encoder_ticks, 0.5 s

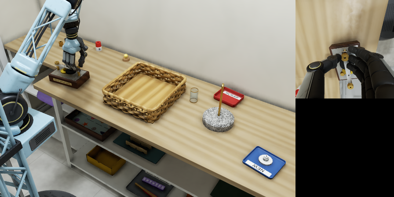R joints 25 41 53 112 -44 49 -119, 646 157 918, 1 0 -100, -99 16 -1, 20, tips 0 -22 175, 30 18 177, 0 21 178, -30 17 177. Torso joints 468. Base. Camera -546 -991 1887, 69 40 -60, 49 -87 -2
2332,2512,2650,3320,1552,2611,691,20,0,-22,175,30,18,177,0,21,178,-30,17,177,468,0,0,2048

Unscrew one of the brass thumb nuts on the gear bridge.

2404,2596,2775,3319,1437,2689,172,5,0,-19,174,30,18,177,0,18,177,-30,17,177,468,0,0,2048
